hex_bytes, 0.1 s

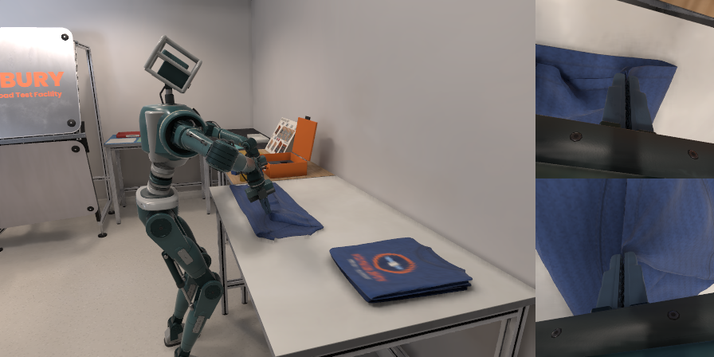R -4 526 1318, 32 94 10, 90 -34 27, 3. L -36 539 1827, 30 95 9, 91 -31 27, 2. Base. Camera 581, 0 28 96, 100 1 0

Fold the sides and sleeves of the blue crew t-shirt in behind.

8017E3813800800800F3F7FF7E5815800800800F8C800800800
